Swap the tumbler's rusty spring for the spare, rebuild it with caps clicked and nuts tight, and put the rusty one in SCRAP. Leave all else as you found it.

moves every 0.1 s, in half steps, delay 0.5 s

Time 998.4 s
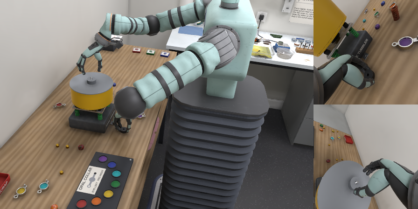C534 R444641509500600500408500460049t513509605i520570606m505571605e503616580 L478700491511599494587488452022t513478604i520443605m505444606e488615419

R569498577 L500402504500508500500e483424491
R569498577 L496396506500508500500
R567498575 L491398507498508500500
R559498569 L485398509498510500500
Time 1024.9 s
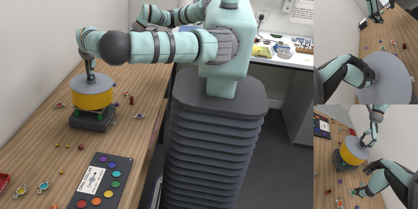C534 R477641548500600500408500460049t513508605i520570606m505571605e529621621 L443646509503599487523487404022t513477605i520442606m505443605e477580429

L506498496498618500500e497496596
L506498496498616502500
L506498496498616502500
L504498494498618502500
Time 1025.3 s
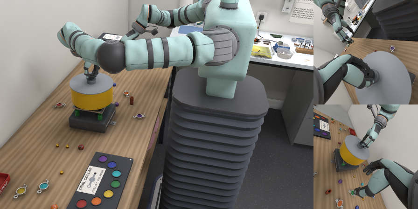C534 R477641548500600500408500460049t513508605i520570606m505571605e529621621 L443646509493599490439488421022t513477605i520442606m505443605e475590440

L502498494498618504500e505494534
L502498496498616504500e503482516
L500498496498616502500e500478502
L500498496500618502500t500489497i500504499m500503499e495488486
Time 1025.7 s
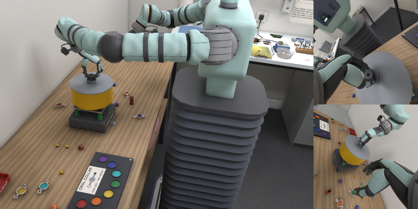C534 R477641548500600500408500460049t513508605i520570606m505571605e529621621 L444646509489599501401489498022t512478605i520443605m505444605e474591458

L500498496500618502500t500498500i500501500m500501500
L500498496500598502500t499501500i500499500m500499500
L500496496500552502500t499502500m500499500
L500498498500496502500t499502500i500498500m500498500
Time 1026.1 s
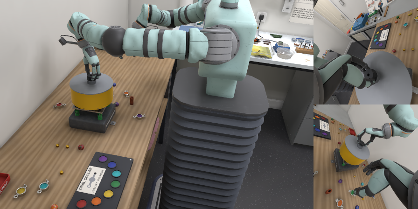C534 R477641548500600500408500460049t513508605i520570606m505571605e529620621 L444646509493599510437488576022t514478605i520443605m505444605e474589466

L502498500500438502500t500502500i500498500m500497500
L504496500500398502500t500506500i500494500m500493500
L504496500500386502500t500505499
L504496500500384500500t499503499i500497500
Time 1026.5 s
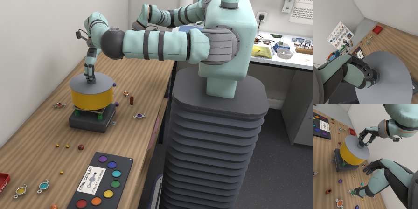C534 R477641548500600500408500460049t513508605i520570606m505571605e529621621 L444647509503599512514487598024t514480605i520442606m505444605e474591459

L502494498500384500500
L502496498500386500500e501508490
L504496498500386500500e497532464
L504498498500384500500e496548442
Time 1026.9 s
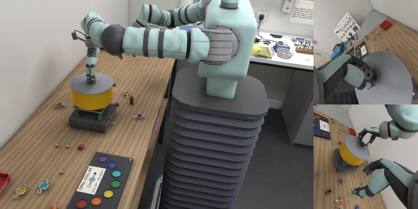C534 R477641548500600500408500460049t513508605i520570606m505571605e529621621 L444647509498599512478488597031t513483605i520439606m505440605e474587464

L502498496500384500500
L500498498500384500500
L500498500500386500500
L502498500502386502500
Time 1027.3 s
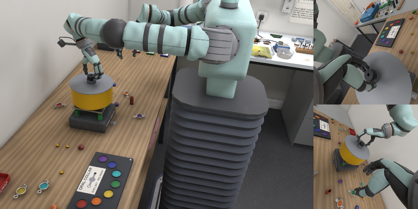C534 R477641548500600500408500460049t513508605i520570606m505571605e529621621 L444646510489599505411488543037t513486604i520436606m505436605e474585466

L502496498502384502500
L500496498502384500500
L500498498500384502500e514456445
L502498500500386502500
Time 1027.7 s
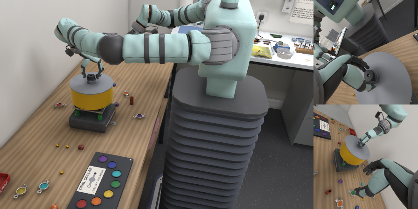C534 R477641548500600500408500460049t513508605i520570606m505571605e529621621 L444647509489599494411488457037t512486604i520436606m505436605e474591450

L502496500502390502500
L502496500502390500500
L502496500502390500500
L502498500500388500500
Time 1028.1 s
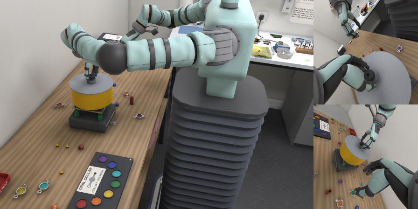C534 R477641548500600500408500460049t513508605i520570606m505571605e529621621 L444646509498599487478487403037t512486604i520436606m505436605e476588433

L500498500500386500500
L500496498500382502500t500497500i500504500m500503500
L502496498500382502500t500495500i500506500m500505500e492470588
L502496498498384502500i500506500m500505500
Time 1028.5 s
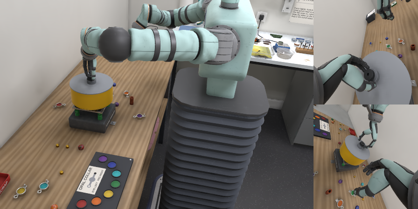C534 R477641548500600500408500460049t513508605i520570606m505571605e529621621 L444647509508599489559487420037t512486604i520436606m505436605e478575429

L504496498498382500500t500496500i500506500m500505500
L506498498498394500500t500496500i500506500m500505500
L504496498498438500500i500501499m500505500
Lt501500500i499503499m500501500
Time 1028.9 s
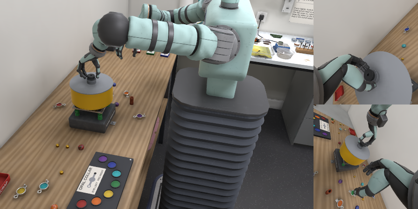C534 R477641548500600500408500460049t513508605i520570606m505571605e529621621 L444647509513599500599487494036t512485604i520437606m505436605e476570440

Lt502494499i499506499m500503499
L504496498t503488497i499509498m500506497
Li499507499m500505498
Lt502488497i498508498m500505498
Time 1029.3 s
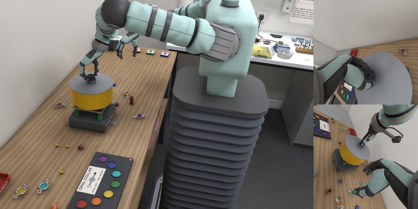C534 R477641548500600500408500460049t513508605i520570606m505571605e529620621 L443647509508599509570488571025t512481604i521443606m505443605e476564459

L502496500500528500500t503482495i498512496m499508497
L502498500500574500500t503480494i498513496m499509497
L502498500500604500500i498513496
L502496500500612498500t503478493i498514495m500510496
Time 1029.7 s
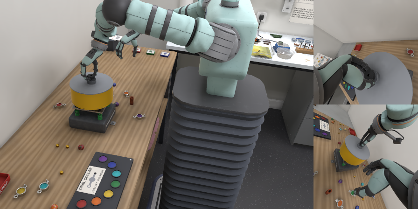C534 R477641548500600500408500460049t513508605i520570606m505571605e529620621 L444647509508599510563488577023t512480604i521444606m505444605e476563461

L502498502502612498500t503476492i498516495m500510496
L504498502502612500500t502475491m500511496
L506496502502614500500
L506498502500614498500
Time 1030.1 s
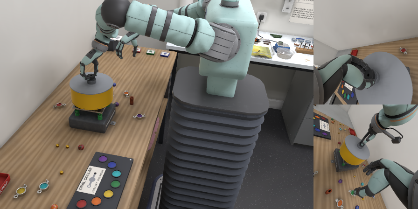C534 R477641548500600500408500460049t513508605i520570606m505571605e529620621 L444647509510599507581488557021t513479604i520444606m505445605e475565456

L506498500500612500500
L506498500502608500500
L506498500500608498500
L506498498500610498500
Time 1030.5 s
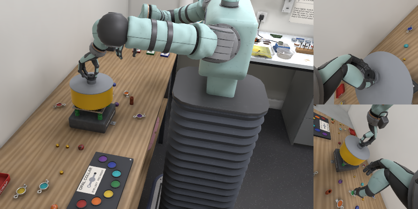C534 R477641548500600500408500460049t513508605i520570606m505571605e529620621 L443647509512599497596488476021t513478604i521445606m505445605e476571437

L506498498500612498500
L506498498500614500500
L506498496500614500500
L506498496500614500500
